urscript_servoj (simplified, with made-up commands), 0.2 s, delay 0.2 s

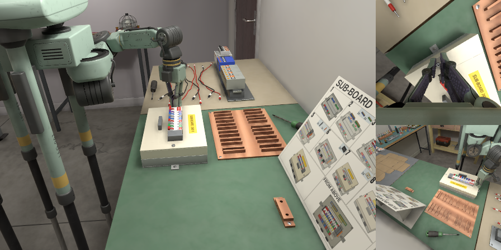R joints -102 97 70 142 -110 -98 80, 468 142 80, -1 0 -100, 85 -53 -1, 9. Torso joints 616. Base. Camera 521 -891 527, -1 88 -47, 100 -2 -6
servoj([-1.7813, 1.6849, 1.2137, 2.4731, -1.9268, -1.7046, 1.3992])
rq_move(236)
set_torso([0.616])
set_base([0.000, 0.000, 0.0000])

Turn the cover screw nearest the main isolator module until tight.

servoj([-1.7646, 1.6760, 1.2066, 2.4745, -1.9240, -1.7062, 2.2557])
rq_move(255)
set_torso([0.615])
